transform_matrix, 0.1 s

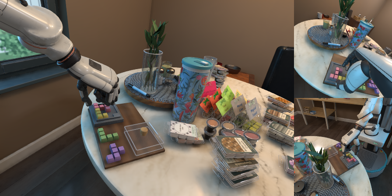R 583 23 74, 13 19 -97, 82 -57 -1, 37, tips 21 26 176, 21 107 178, 9 62 105, -14 58 91, -30 56 84. Camera 268 -424 401, 70 53 -49, 65 -75 11
matrix: 0.553 0.823 0.128 0.583 0.800 -0.567 0.195 0.023 0.233 -0.005 -0.972 0.074; gripper: 0.037; thumb: 0.021 0.026 0.176; index: 0.021 0.107 0.178; middle: 0.009 0.062 0.105; ring: -0.014 0.058 0.091; little: -0.030 0.056 0.084

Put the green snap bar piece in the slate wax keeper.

matrix: 0.727 0.672 0.137 0.571 0.659 -0.740 0.135 0.006 0.192 -0.008 -0.981 0.075; ring: -0.014 0.058 0.092
